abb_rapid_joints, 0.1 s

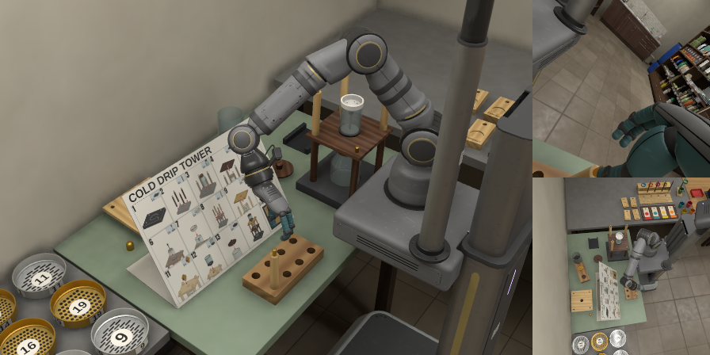R joints -23 30 30 102 25 69 -122, 222 332 203, -6 1 -100, -94 33 6, 34, tips 13 16 105, 20 62 106, 5 63 106. Torso joints 574. Base. Camera -425 1202 1237, 48 -61 -63, -79 -61 -1
MoveAbsJ [-23.4,30.1,29.6,101.6,24.9,68.8,-121.9], vmax, fine, tool0;
g_MoveTo 34.5;
Set_thumb [12.6,15.6,105.0];
Set_index [19.6,62.4,105.8];
Set_middle [5.1,62.9,105.7];
Set_torso [573.9];
Set_base [0.0,0.0,0.0];

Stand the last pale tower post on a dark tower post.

MoveAbsJ [-26.6,36.4,29.2,97.1,22.1,67.1,-121.9], vmax, fine, tool0;
g_MoveTo 34.3;
Set_thumb [12.8,15.9,105.0];
Set_index [19.1,62.7,105.8];
Set_middle [4.7,62.7,105.6];
Set_base [0.0,-0.1,0.0];
